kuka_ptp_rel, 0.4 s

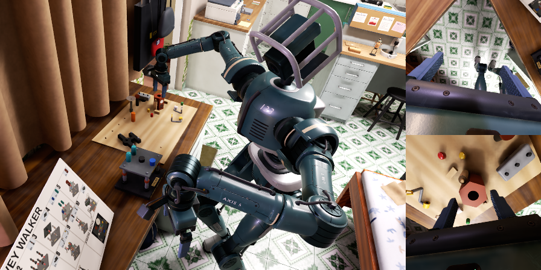R joints 61 103 -84 89 97 -68 -37, 272 -628 107, 0 0 -100, 37 -93 0, 64. L joints 106 53 -95 89 99 -98 36, 496 310 292, 0 0 -100, 0 -100 0, 110. Torso joints 374. Base. Camera 672 685 930, -37 -69 -62, -92 37 15

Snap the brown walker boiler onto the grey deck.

R: PTP_REL {A1 -1.79, A2 -1.91, A3 -2.92, A4 -1.43, A5 0.40, A6 4.69, A7 -0.07}
